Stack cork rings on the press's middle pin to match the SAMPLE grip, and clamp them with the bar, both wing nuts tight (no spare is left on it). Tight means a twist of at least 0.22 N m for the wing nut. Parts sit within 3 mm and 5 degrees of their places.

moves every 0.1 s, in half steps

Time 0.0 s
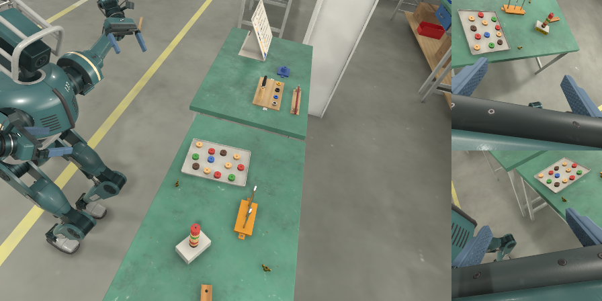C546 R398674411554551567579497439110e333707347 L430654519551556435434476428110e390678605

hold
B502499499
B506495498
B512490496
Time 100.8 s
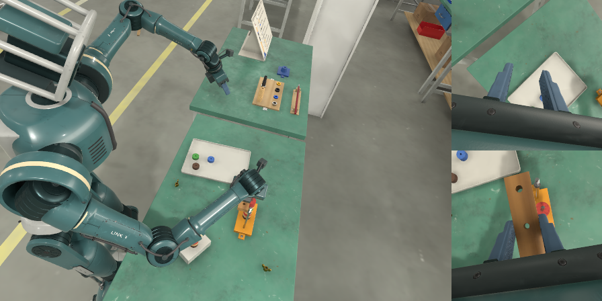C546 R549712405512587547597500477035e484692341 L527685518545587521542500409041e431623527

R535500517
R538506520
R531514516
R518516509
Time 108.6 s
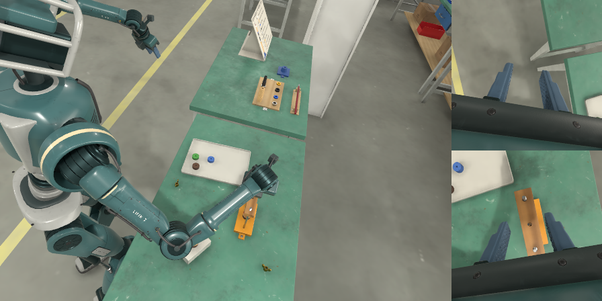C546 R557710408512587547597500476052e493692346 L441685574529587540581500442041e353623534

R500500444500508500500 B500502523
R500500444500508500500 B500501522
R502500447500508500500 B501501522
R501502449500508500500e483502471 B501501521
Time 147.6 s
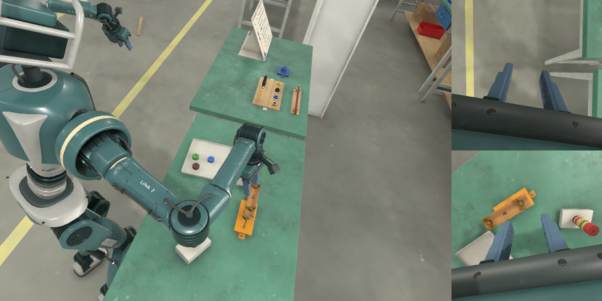C546 R547692393518598489448500415042e501649334 L407685582520587545591500459041e329623526

R500500500
hold
hold
hold
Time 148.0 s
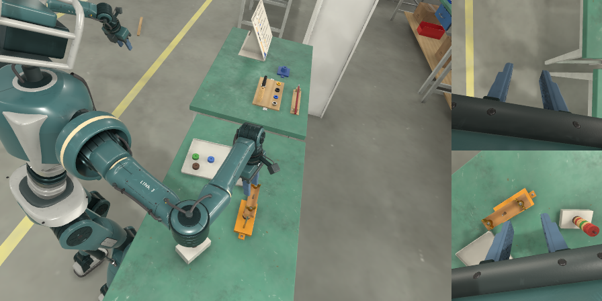C546 R547692393518598489448500414042e501649334 L407685582520587545591500459041e329623526

hold
hold
hold
hold
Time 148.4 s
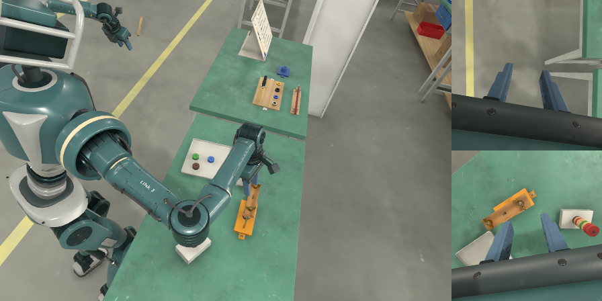C546 R547692393518598489448500414042e501649334 L407685582520587545591500459041e329623526

done
